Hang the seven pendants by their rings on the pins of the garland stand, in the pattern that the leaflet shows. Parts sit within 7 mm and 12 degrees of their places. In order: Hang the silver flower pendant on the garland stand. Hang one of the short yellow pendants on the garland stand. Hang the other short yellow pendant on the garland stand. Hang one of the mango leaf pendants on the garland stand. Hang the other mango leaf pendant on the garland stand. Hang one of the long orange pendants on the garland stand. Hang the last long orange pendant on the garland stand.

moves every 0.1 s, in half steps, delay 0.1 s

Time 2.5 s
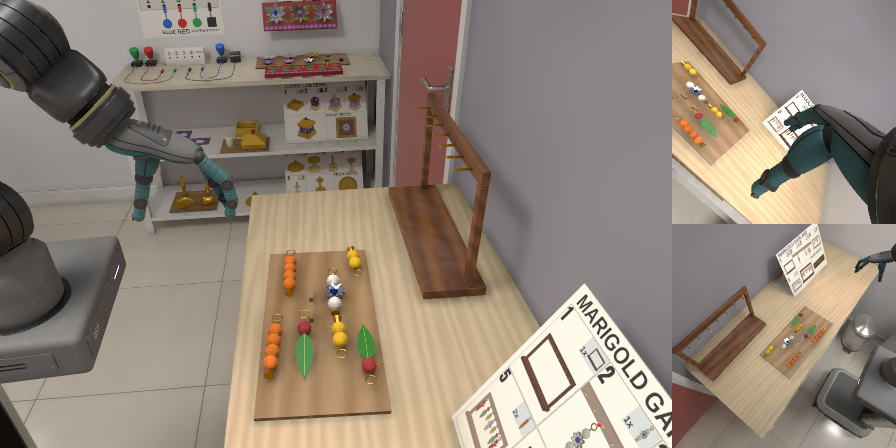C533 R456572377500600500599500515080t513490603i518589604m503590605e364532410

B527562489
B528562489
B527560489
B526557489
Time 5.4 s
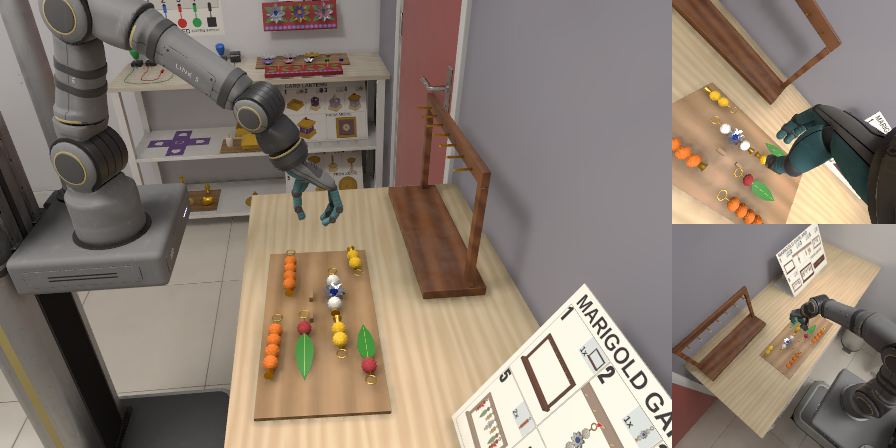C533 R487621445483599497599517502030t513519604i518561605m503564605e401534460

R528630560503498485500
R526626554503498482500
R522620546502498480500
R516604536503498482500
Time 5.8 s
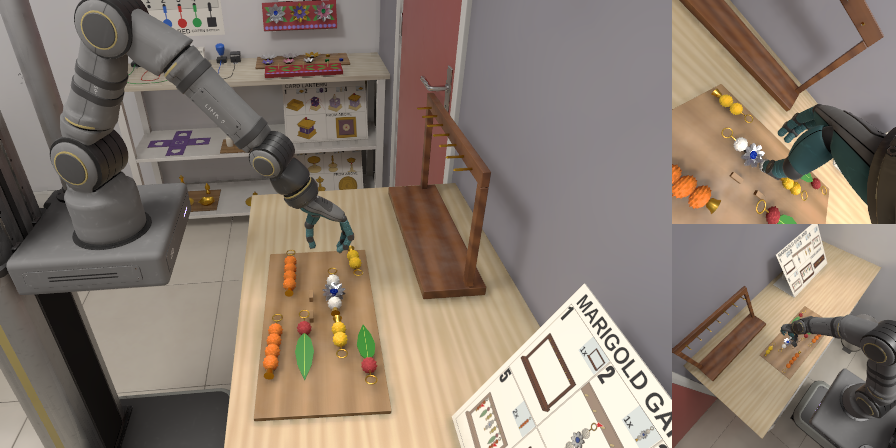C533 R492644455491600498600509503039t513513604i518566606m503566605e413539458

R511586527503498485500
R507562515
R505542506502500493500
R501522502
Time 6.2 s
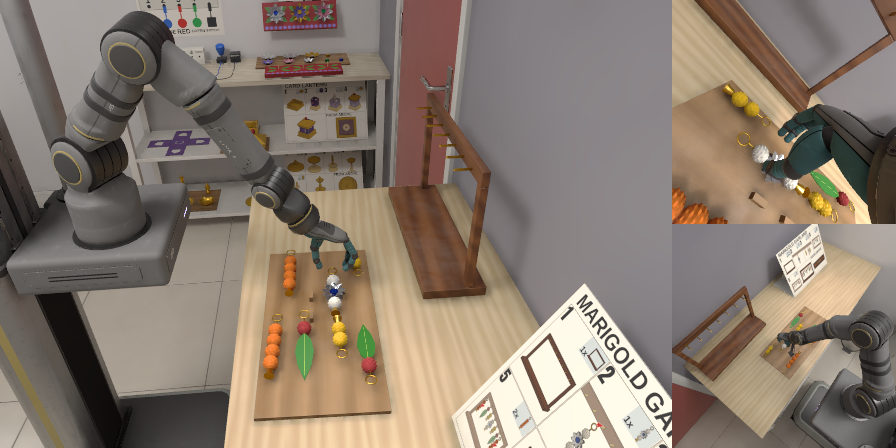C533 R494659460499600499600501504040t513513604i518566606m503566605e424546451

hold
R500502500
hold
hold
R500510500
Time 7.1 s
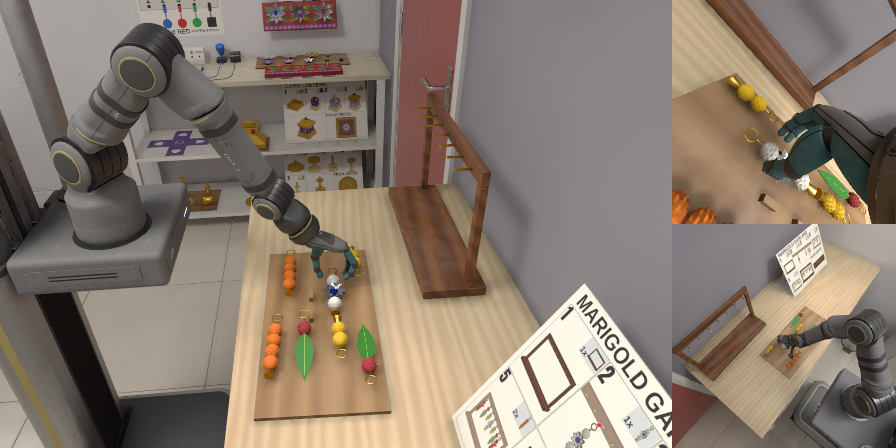C533 R494665460500600499600501504040t513513604i518566606m503566605e427550448

R502522499
R500512500
hold
hold
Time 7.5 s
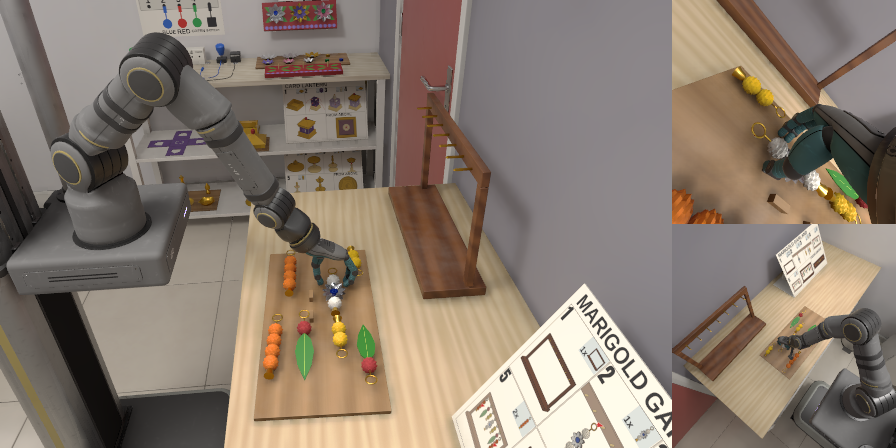C533 R494669460500600499600501504040t513513604i518566606m503566605e430554447

hold
Rt500503500i500496500m500497500
Rt500509500i500491500m500491500
Rt500504500i500495500m500496500
Rt500506499i500496499
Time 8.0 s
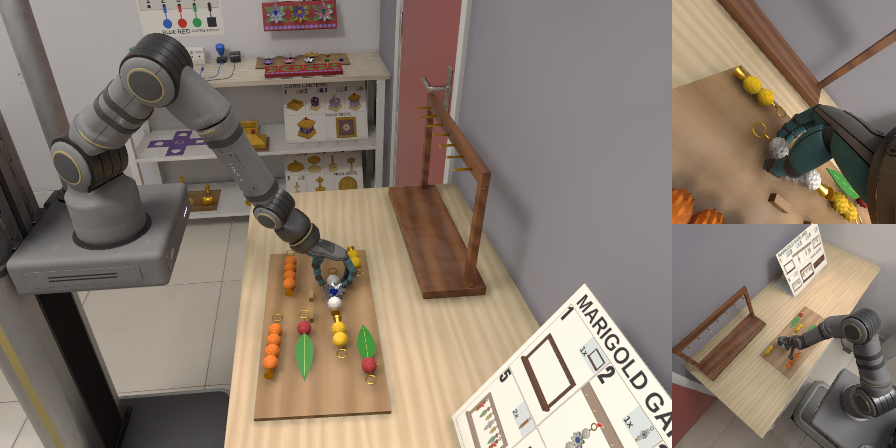C533 R494669460500600499600500504030t513518604i518560606m503560605e430554447

Rt500501500i500497500m500498500
Rt500503500i500495500m500495500
Rt500503500
Rt500499500i500499500
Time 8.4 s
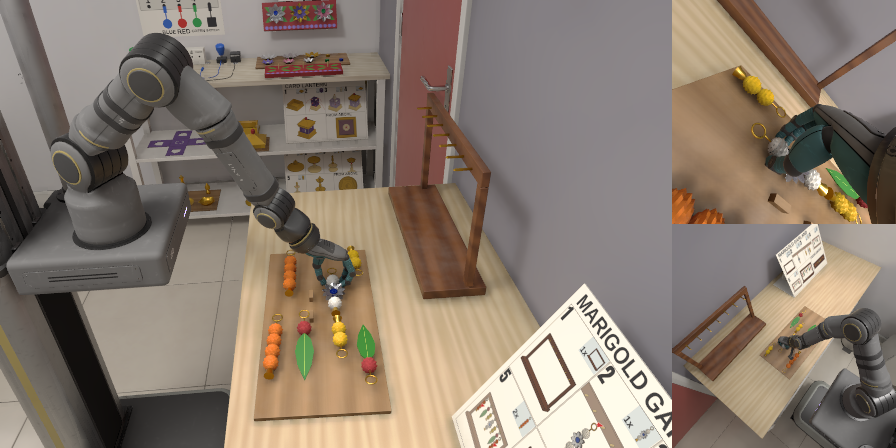C533 R494669460500600499600500504024t513520604i518557606m503557605e430554447

Rt500505499i500496499m500499499
Rt501511498i500492498m500498499
R502498499t501516496i499490497m500497498
R502488499t502514496
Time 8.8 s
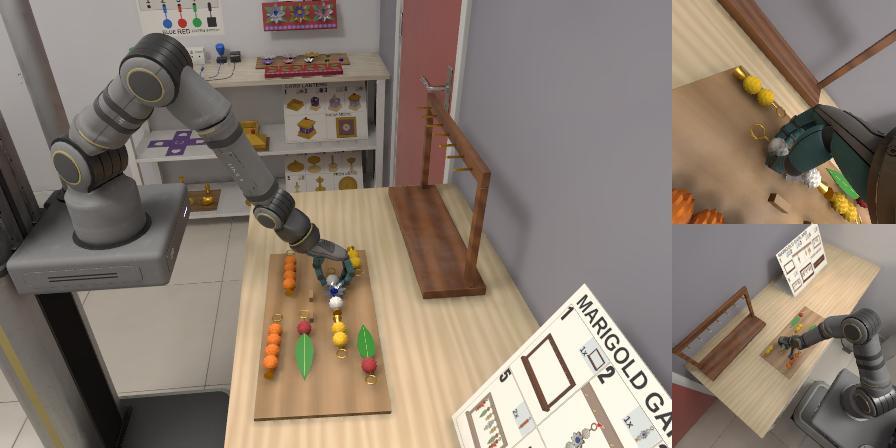C533 R494669460500600499600500504021t513521604i518556606m503555605e430554447

R503474500502502499500t502515496i499489497m500495499
R508454507505508496500
R520438515511516491500
R539430533519528485500i500488496
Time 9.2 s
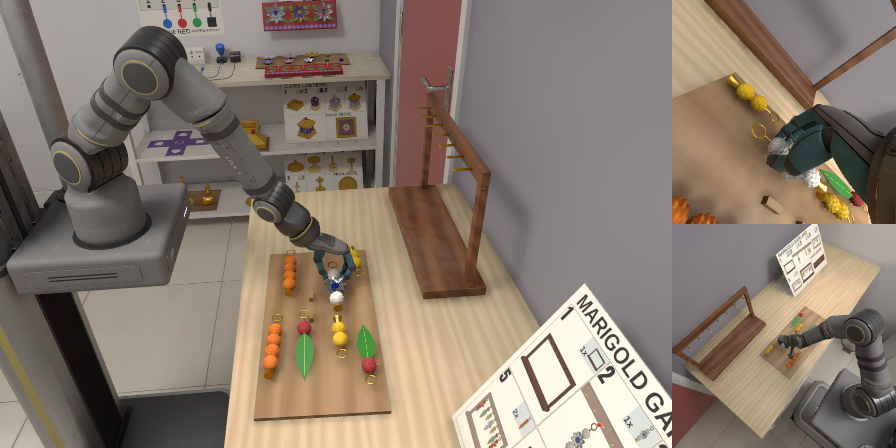C533 R495664460501600501600499501020t512522604i518556606m503554605e428551448

R558430546526540479500
R569436557531546472500
R573440559533550468500
R572444560535550467500
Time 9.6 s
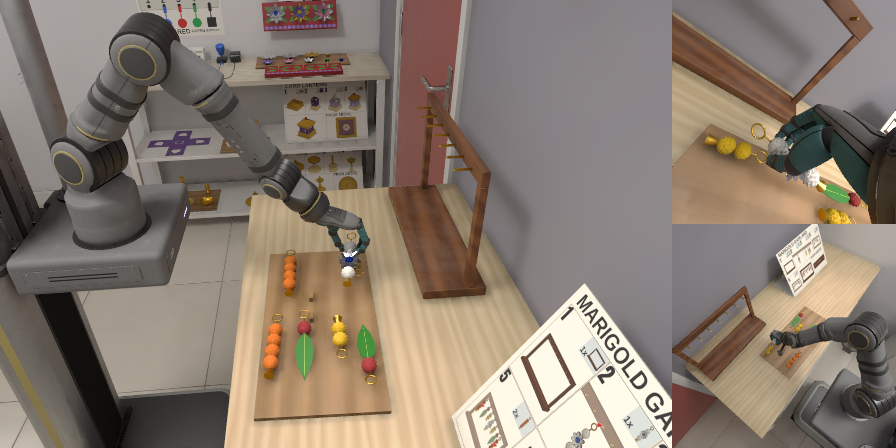C533 R505652469516598514597488477020t512522604i518555605m503554605e426548453

R567446561535548464500
R563448559535546461500
R561450559534546460500
R558452556534546460500
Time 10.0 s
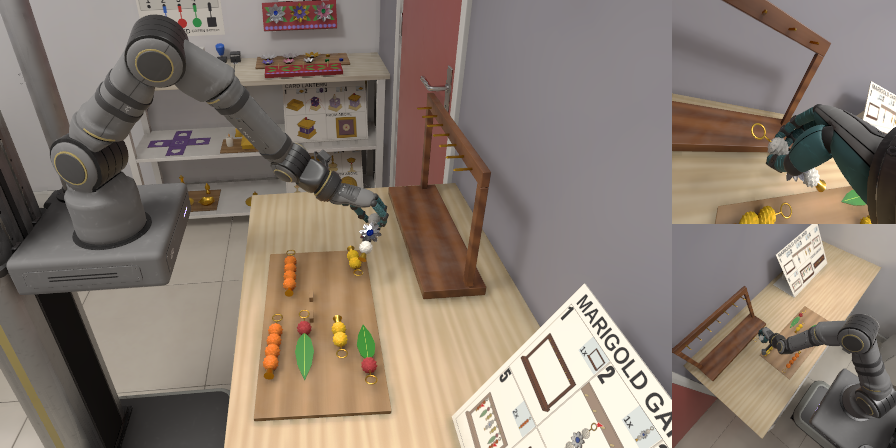C533 R518642480542587526581477447020t512522604i518555605m503554605e429549457

R554456554535544457500
R550458552536542456500
R547458552535540454500
R545458549536540453500
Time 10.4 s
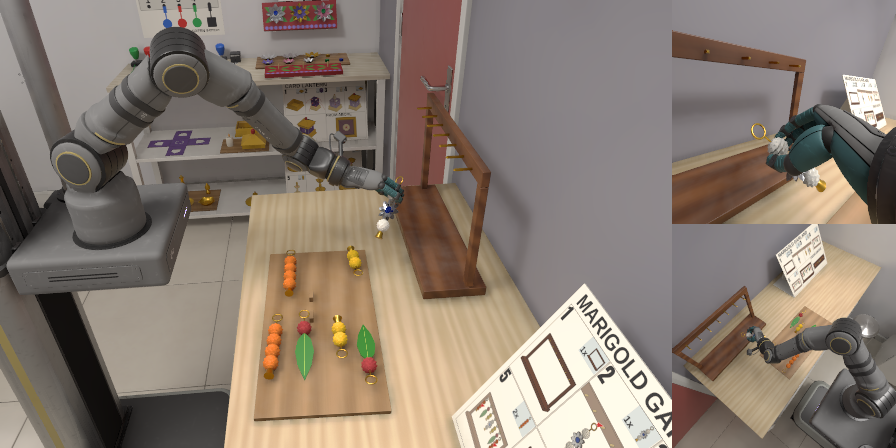C533 R528634490569567528557473423020t512522604i518555605m503554605e435555461

R543460547536538453500
R541462544539536453500
R537462542541534452500
R533464540542530453500
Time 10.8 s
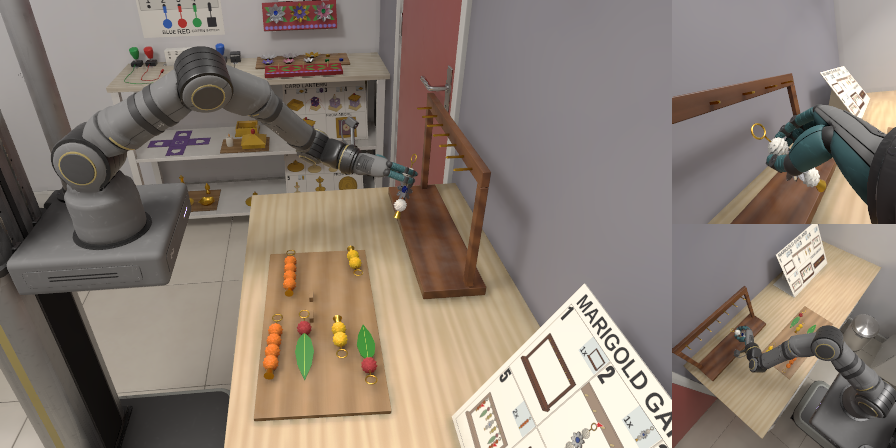C533 R536626498590539521531481407020t512522604i518555605m503554605e441564468

R529466536540528455500
R524472527535524461500
R518478519529518466500
R513486513521512475500
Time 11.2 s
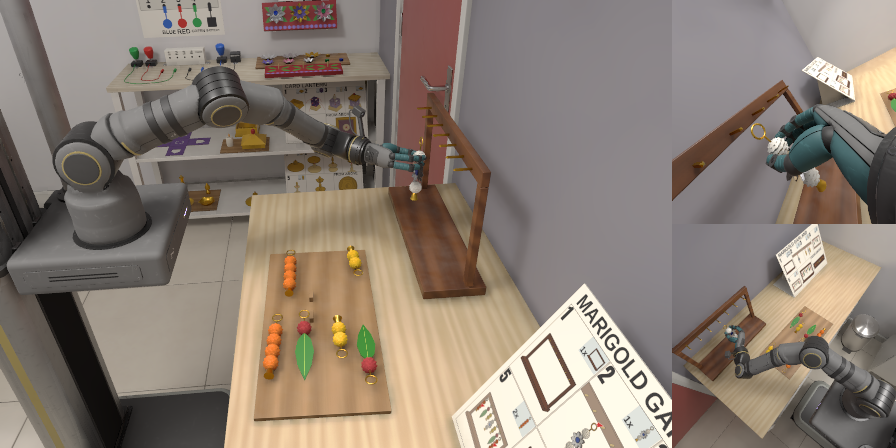C533 R542619504599511511511498401020t512522604i518555605m503554605e445575476

R508492507515508483500
hold
hold
hold
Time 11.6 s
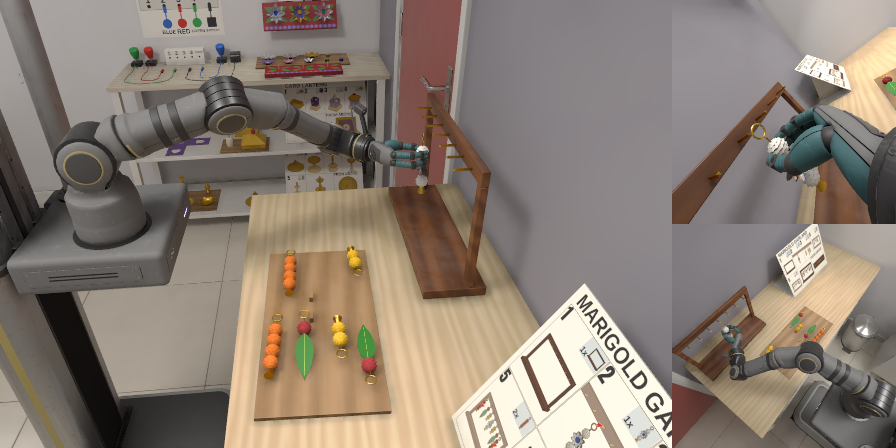C533 R543618505600500507507506400020t512522604i518555605m503554605e446580480

R500500497
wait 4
R500498497t503515496i499489497
hold
hold
R510496497503500503500
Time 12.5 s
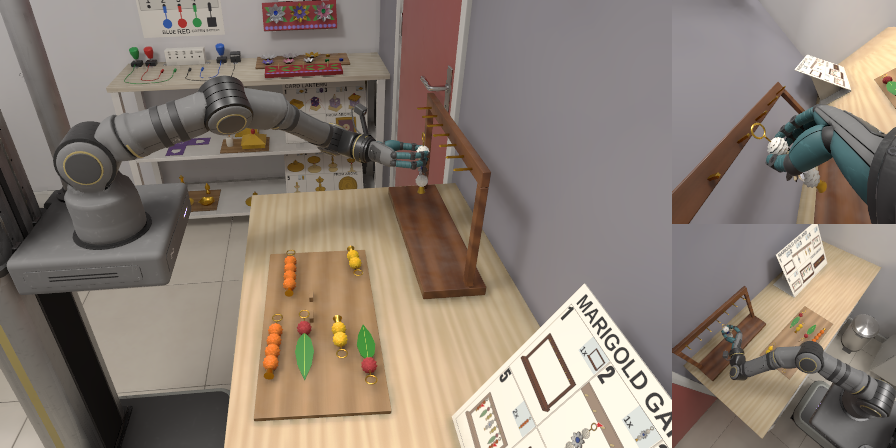C533 R543618505600500507507505400020t513522604i518555606m503554605e446580480

R522492498504500505500
R532492498
R536496500
R534500501
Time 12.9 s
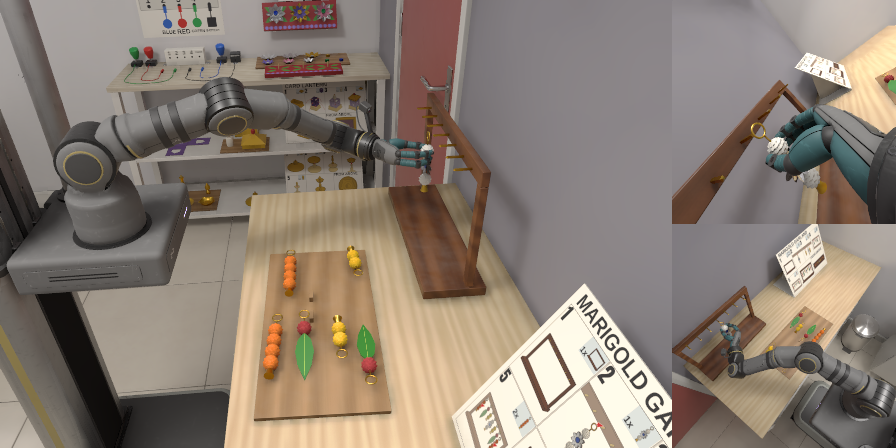C533 R546617505600502507507507400020t513522604i518555606m503554605e446582481

R530502502
R521504501
R513506500
hold
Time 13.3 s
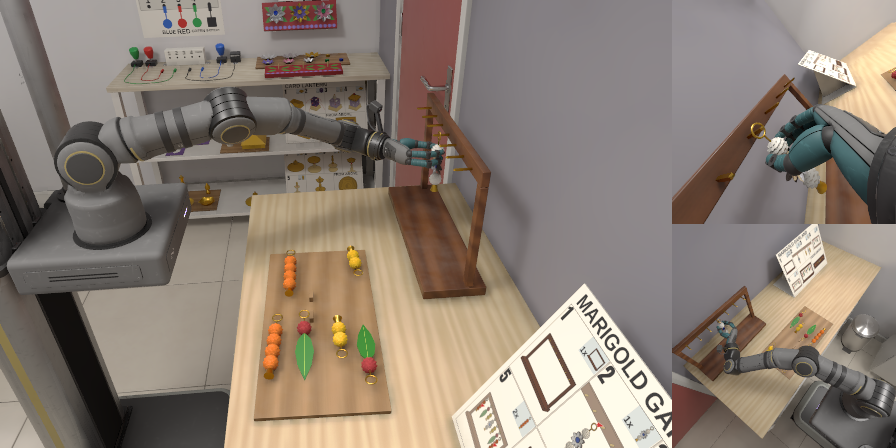C533 R552617505600502507507507400020t513522604i518555606m503554605e447587483

hold
hold
R499500498t501511497i499491498m501498499
R500502497t500504499i500497499m500499499
Rt500499500i500501500m500501500
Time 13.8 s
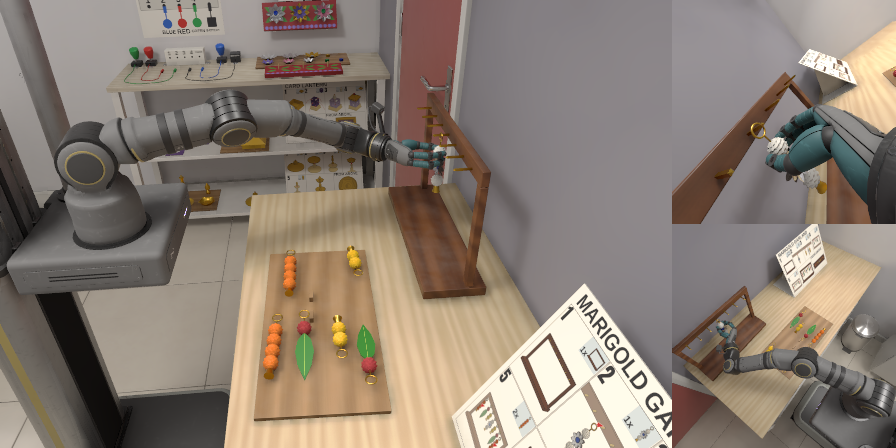C533 R552618505600502507507507400020t513522604i518555606m503554605e447588484

Rt500499500i500501500
Rt500498500i500502500m500502500
Rt500498500i500502500m500503500
Rt500495500i500506500m500507500
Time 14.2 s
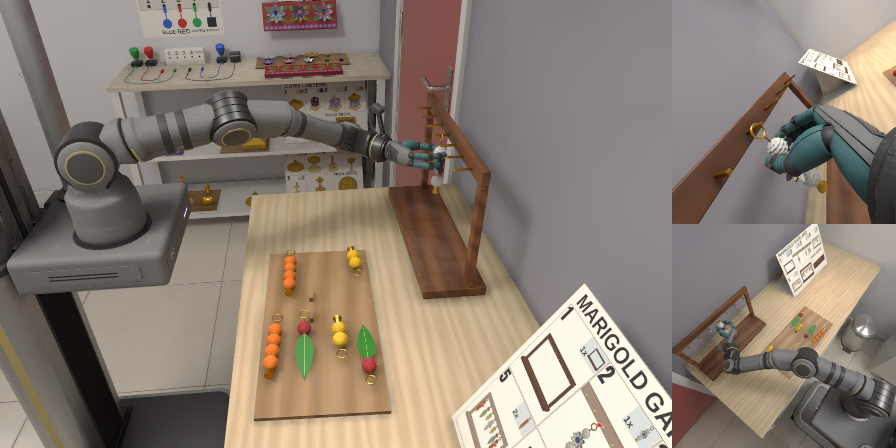C533 R552619505600502507507507400024t513520604i518557606m503555605e447588484

Rt500496500
Rt500498500
Ri500501499
R496498498
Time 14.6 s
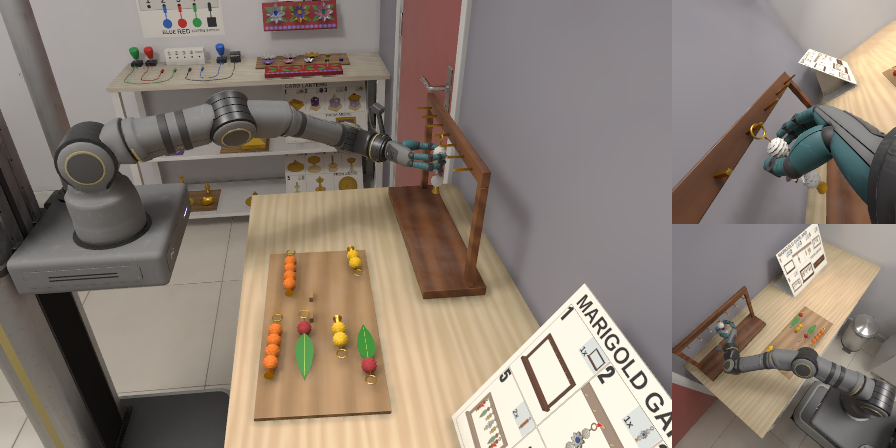C533 R552619505600502507507507400034t513516604i518563606m503562605e447588484

R489498499
R475498497
R458498495
R441500494495496504500
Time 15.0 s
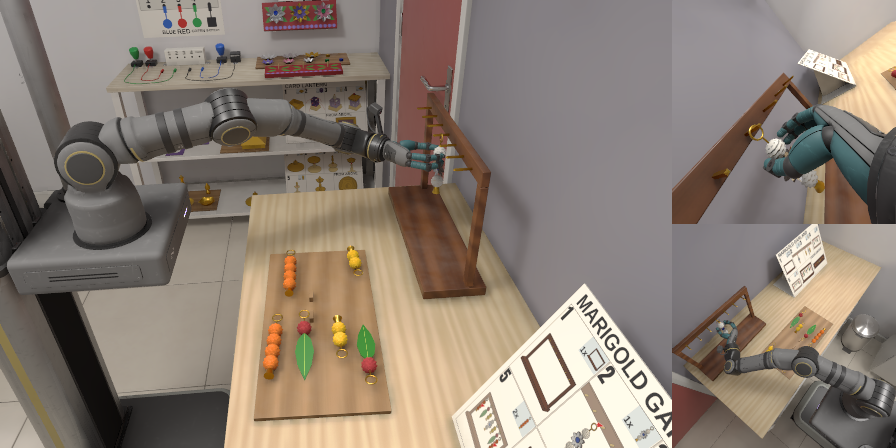C533 R551618505600502507507507400034t513516604i518563605m503562605e447587483

R428500491488490510500e490430456
R423506485479482519500
R422512480472476525500
R429522475464470532500
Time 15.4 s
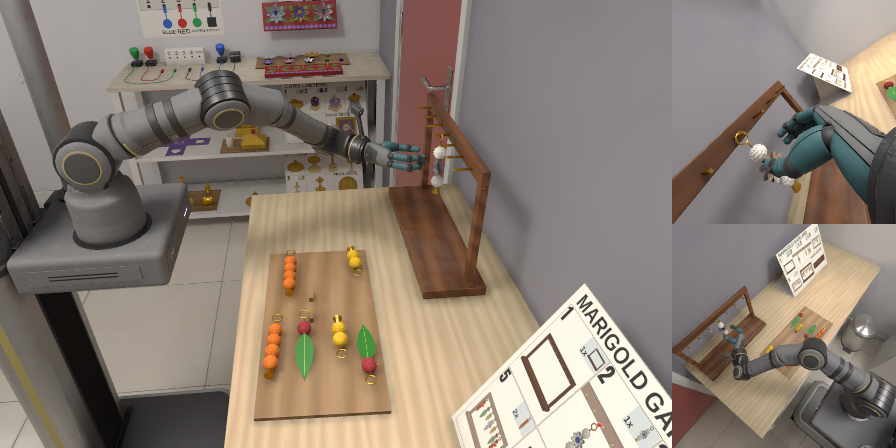C533 R539619504599508512512502401034t513516604i518563605m503562605e445575476

R436528475458464534500
R443532471456460538500
R451534471456460538500
R456536471456458538500
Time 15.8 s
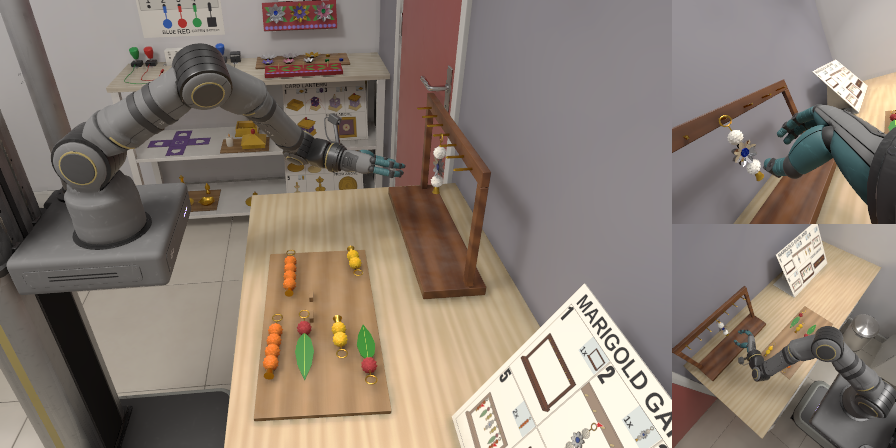C533 R527624500591531527533483407034t513516604i518563605m503562605e440562468

R462540472456458538500
R466540471457458540500
R469542468457458540500
R472542469459456538500
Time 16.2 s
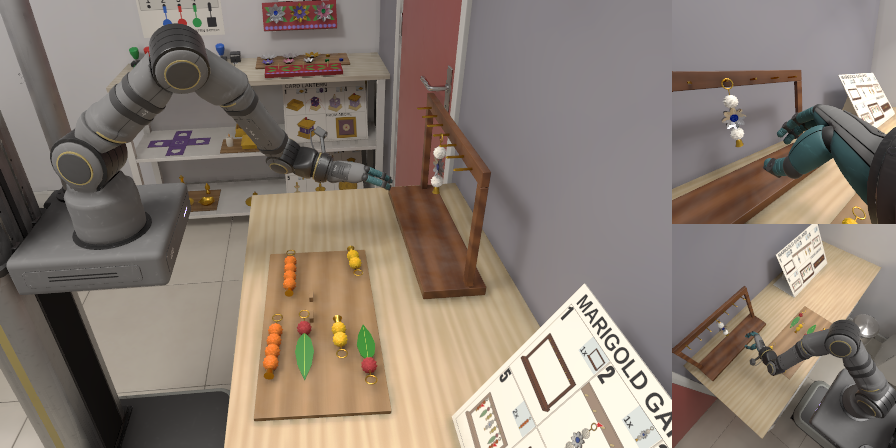C533 R520632496573558536560471425034t513516604i518563605m503562605e433553463

R474546467458456537500
R478548466458456537500
R480550465458456537500
R480550462459454535500
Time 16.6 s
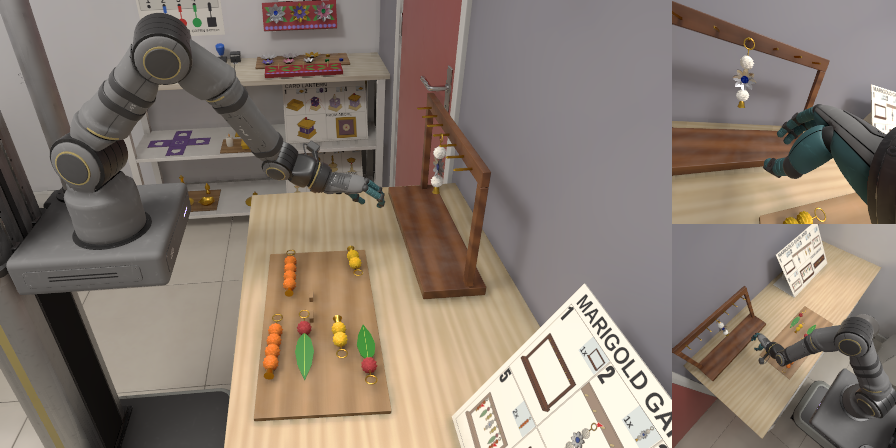C533 R514641491548581534583471452034t513516604i518563605m503562605e429549460

R480552459459452535500
R480554457461452534500
R480556457460454533500
R485552459464458529500
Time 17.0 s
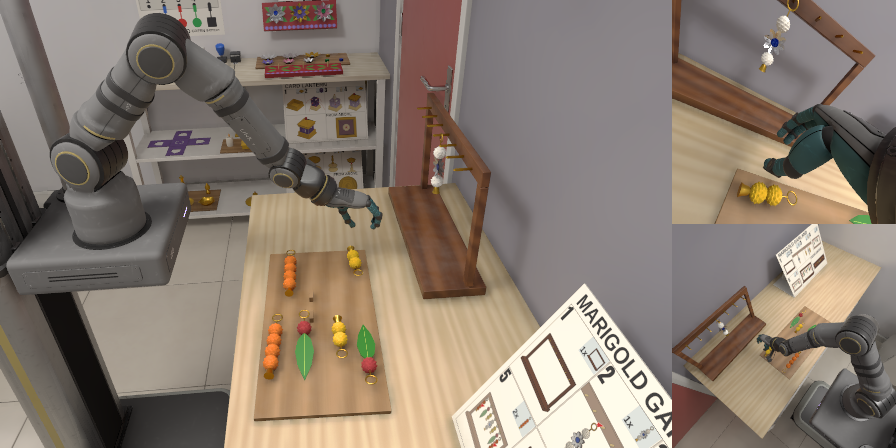C533 R510650483521595521597482484034t513516604i518563605m503562605e429549459

R485544463468462524500
R491534469475472517500
R494524479483480511500
R497514490492488506500
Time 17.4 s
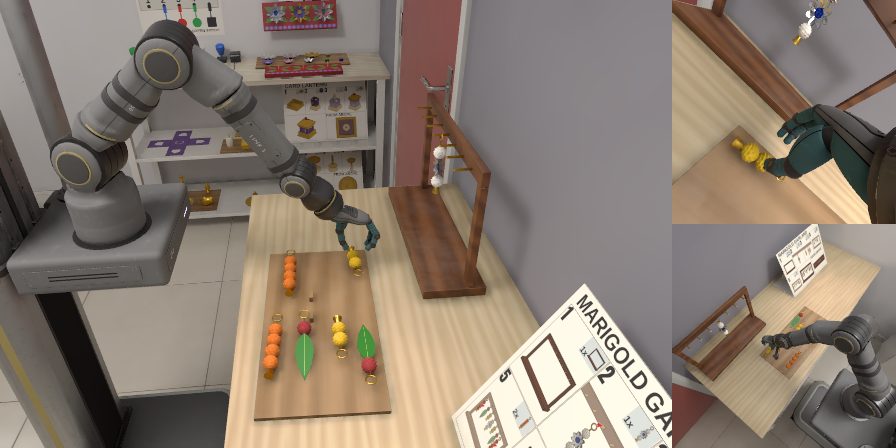C533 R507659476503600504599497510034t513516604i518563605m503562605e432552459

hold
hold
hold
hold
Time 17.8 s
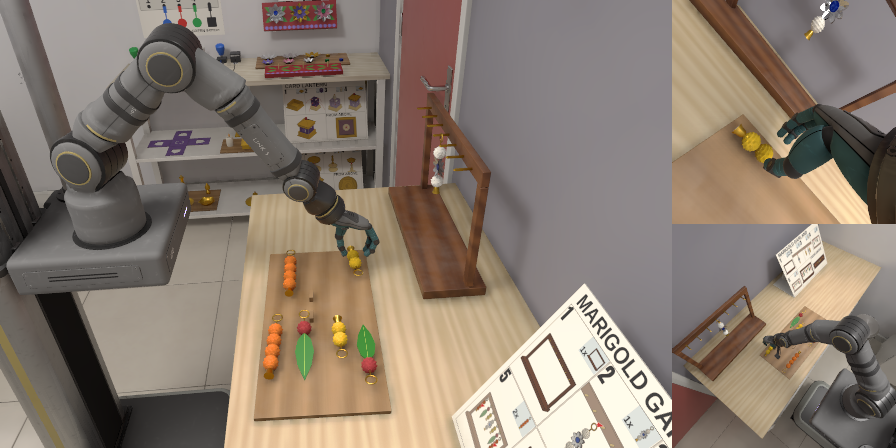C533 R506661475500600501599500515034t513516604i518563605m503562605e432553459

R502502499t500499500i500501500m500501500
R502510499498500501500t500497500i500503500m500504500
R501522502
R501534502m500502500
R500538500
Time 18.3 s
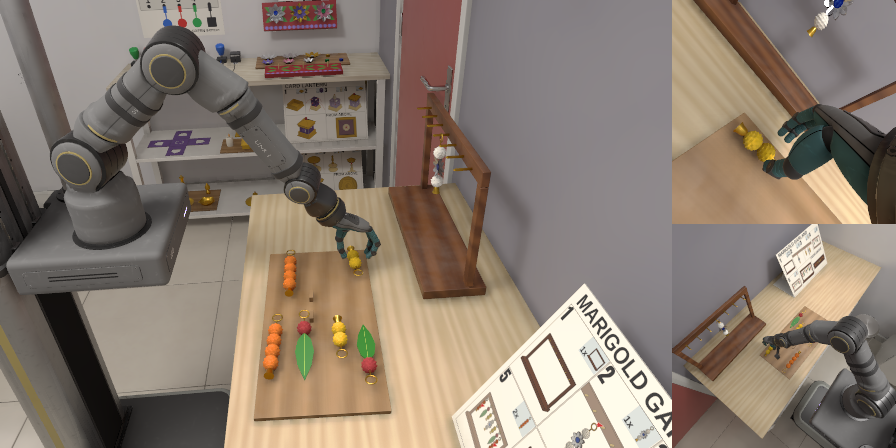C533 R506663475500600500599500515039t513514604i518565605m503566605e433554459

R500532500t500499500
R500522500
R500512500
hold
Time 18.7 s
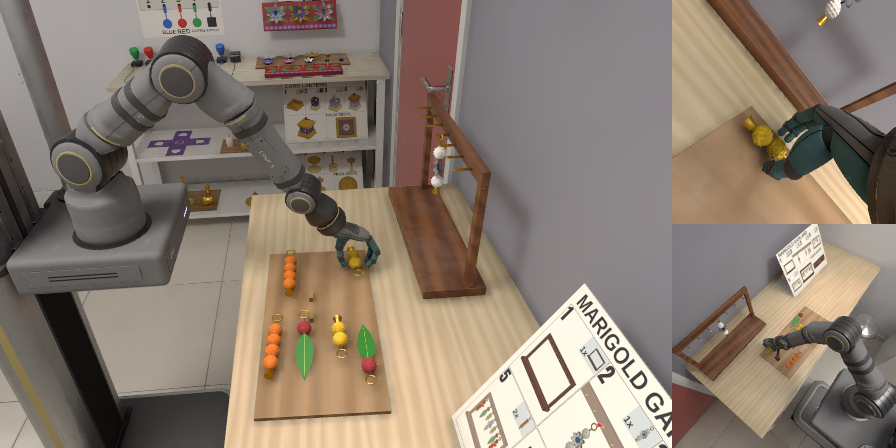C533 R506668475499600500599501515040t513513604i518565605m503566605e436557459

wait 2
Rt500506500i499495500m500495500
Rt500511500i499489500m500489500
Rt500506500i500493500m500494500
Rt500505500i500498500m500499500
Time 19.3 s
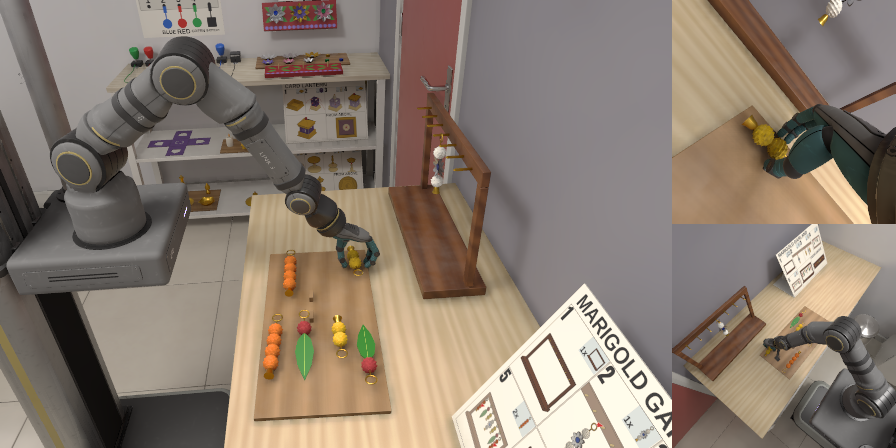C533 R506669475500600500599500515031t513517604i518561605m503561605e437558459

Rt501509498i500495499m500498499
Rt501515496i500491498m500496499
R500494500
R500484500t501512497i499490498m500496499
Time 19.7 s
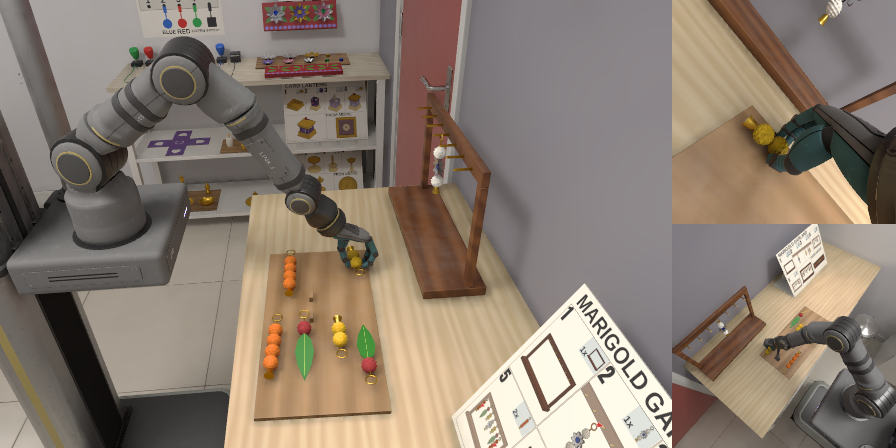C533 R506669475500600500599500515021t513524604i518558605m503557605e437558459

R501470502497498497500i499489497
R507456505495492491500t502512497
R514448514489482483500
R526442526483470473500
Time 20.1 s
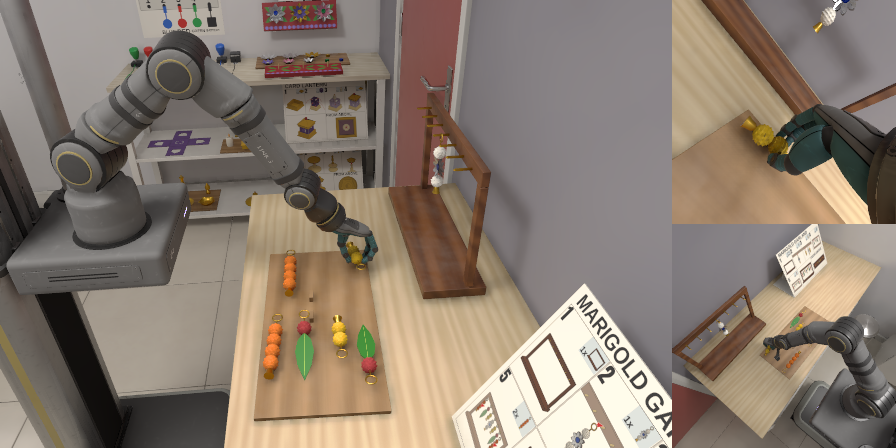C533 R507665475501600499599499516020t512524604i518557605m503556605e435555460

R534440536477462465500
R540438543475458459500
R542438546473458457500
R540440547475458456500e495496504
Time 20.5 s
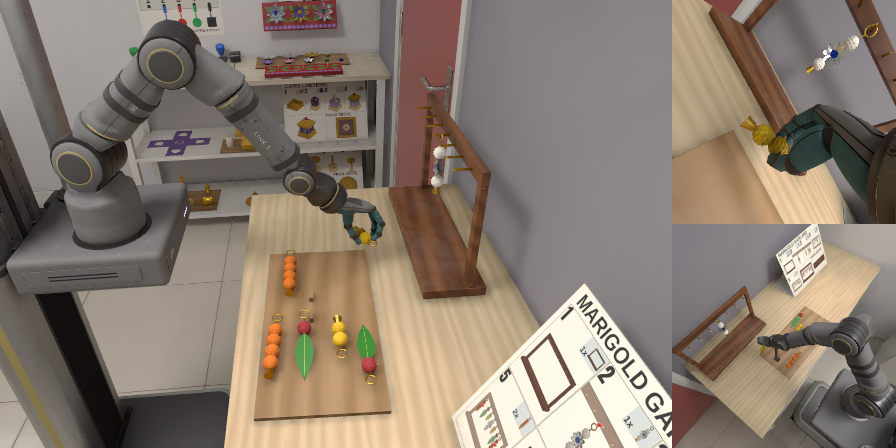C533 R513654481522597489592484537020t512524604i518557605m503556604e432552461

R542442549474460454500e500500503
R540444550472460453500e502504506
R540446553474462452500
R539448551474462452500
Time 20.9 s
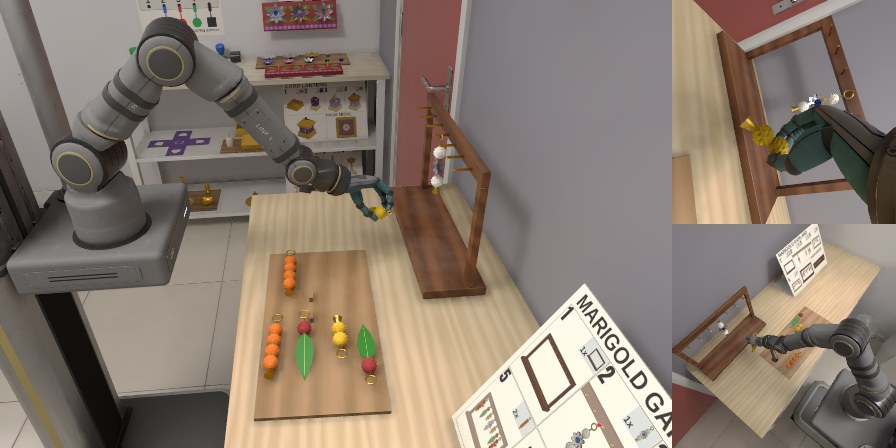C533 R521644489550585483573469561020t512524604i518557605m503556604e431551462

R539448551473464450500
R539450551471466451500
R537452552470466450500
R535454554470468450500
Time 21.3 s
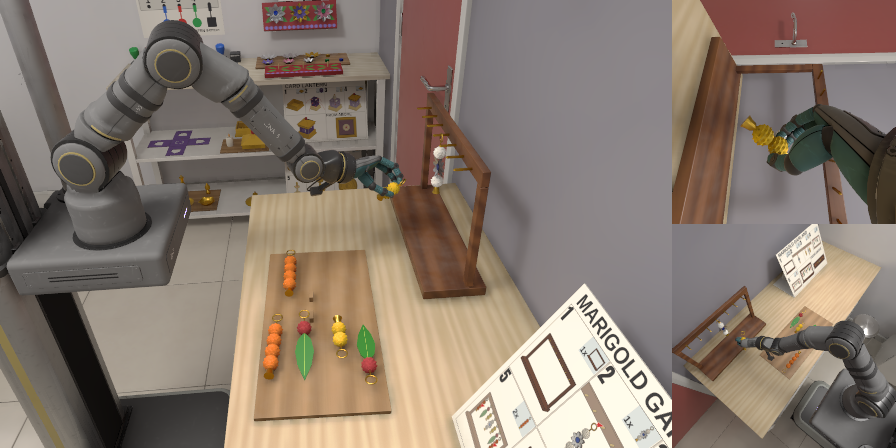C533 R528634498576563484547464581020t512524604i518557605m503556604e433553465

R536456551468468451500
R534456552467468450500
R535458549467470450500
R532462549467472452500
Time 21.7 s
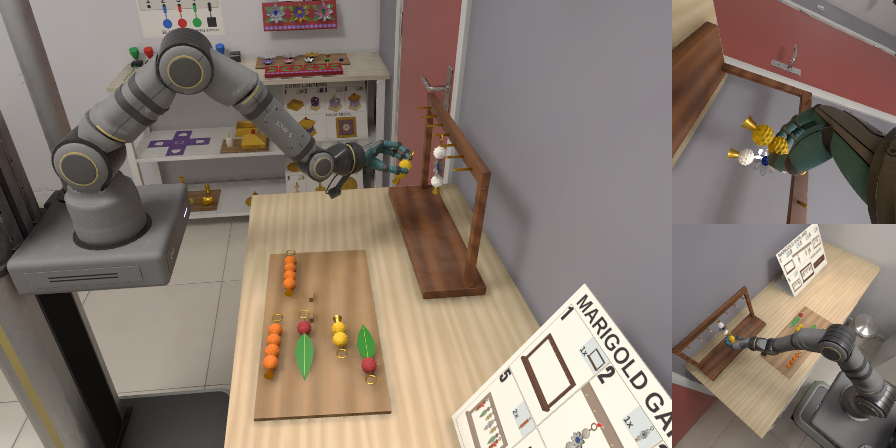C533 R535625508593535492519471594020t512524604i518557605m503556604e436557468

R528468544469476458500
R525474534474480464500
R517482525480486472500
R513490513486490480500
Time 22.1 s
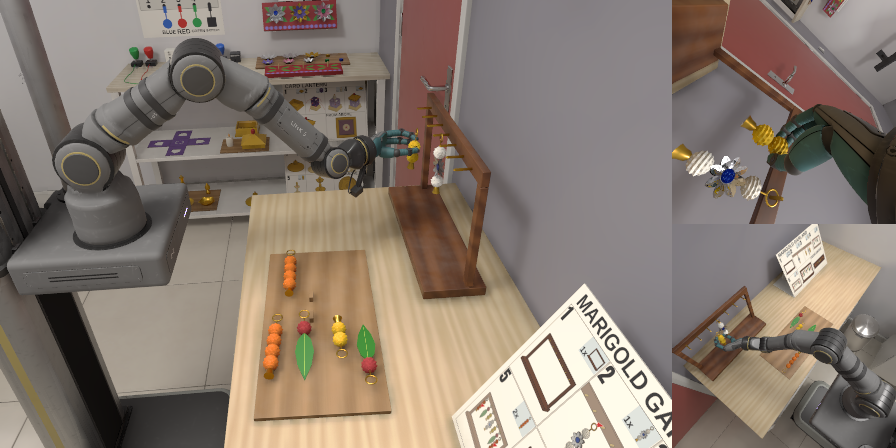C533 R541618516600509503499487599020t512524604i518557605m503556604e439562471

R508494507491494489500
hold
hold
hold
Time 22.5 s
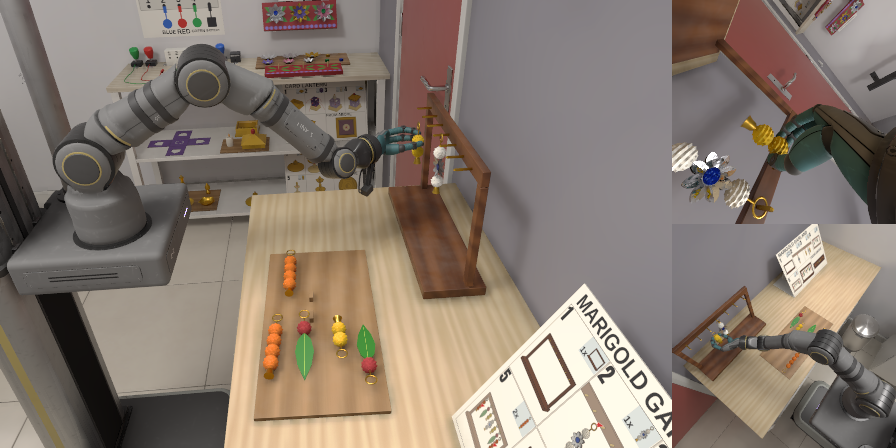C533 R542617518600500507493494600020t512524604i518557605m503556604e441564472

R509498498503500500500
R519498498506500501500
R530498499506500501500
R536500500
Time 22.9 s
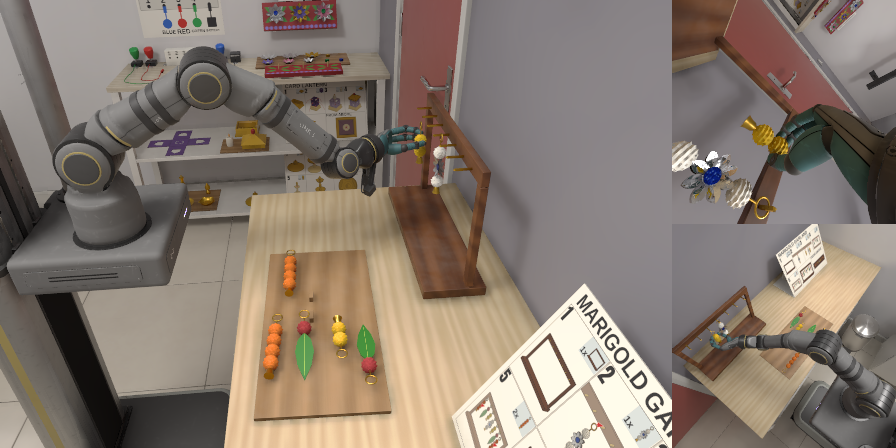C533 R544617518600500507493492599020t512524604i518557605m503556604e441565472

R534500501
R528504500
R520504499
R513508500
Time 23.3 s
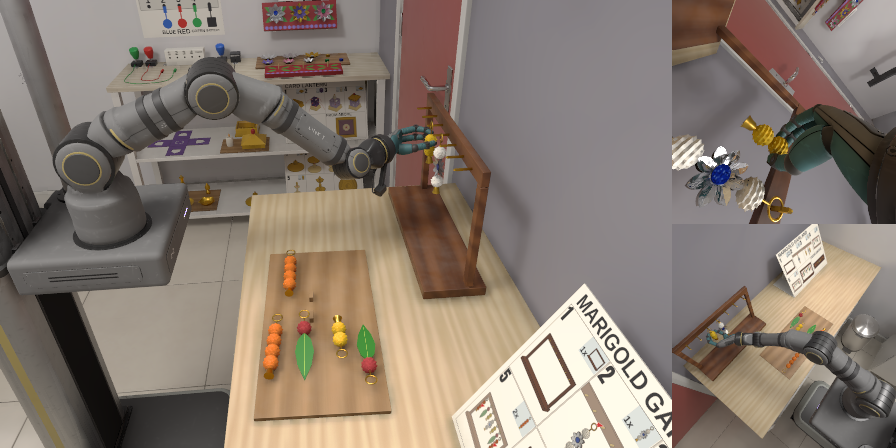C533 R550617519600501507493491599020t512524604i518557605m503556604e444570473

hold
R502502499
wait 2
Rt502507499i500495499m500498500
R500500500t500501500i500499500m500499500
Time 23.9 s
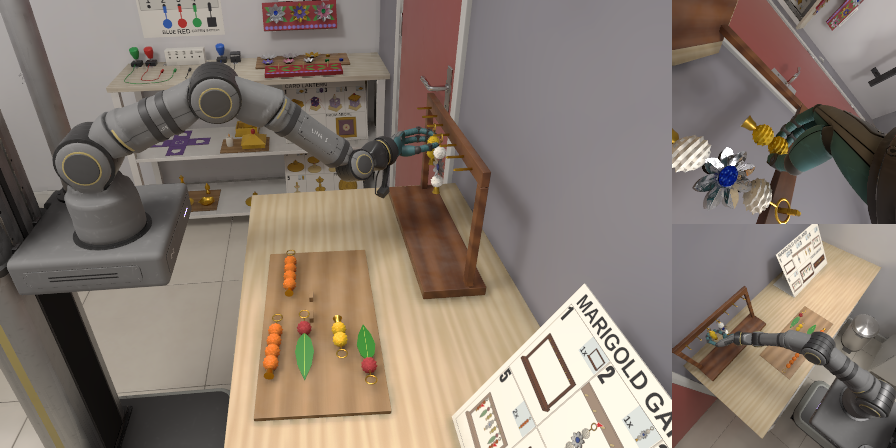C533 R551618519600501507493491599020t512523604i518557605m503556604e444572473

Rt500499500i500501500m500501500
Rt500499500i500502500m500502500
R500500497t500498500i500502500m500503500
Rt500498500i500503500m500504500
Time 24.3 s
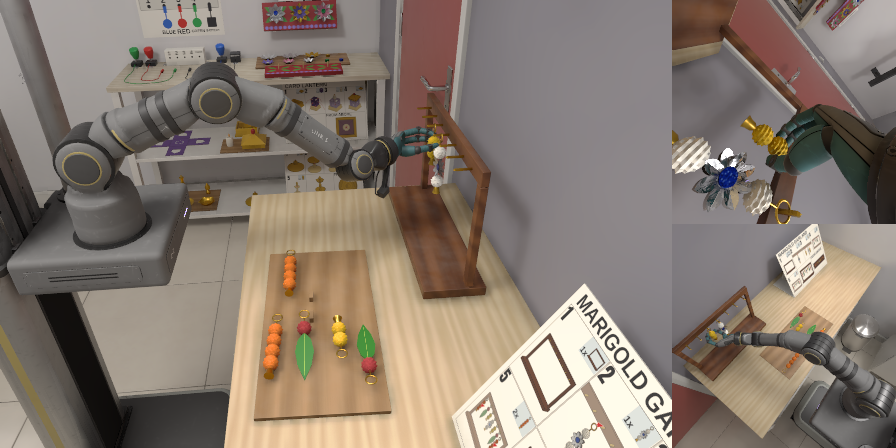C533 R551618519600500507493491599024t512521604i518559605m503557605e445572473

Rt500497500i500503500
Rt500496500i500502500m500503500
hold
R494500499
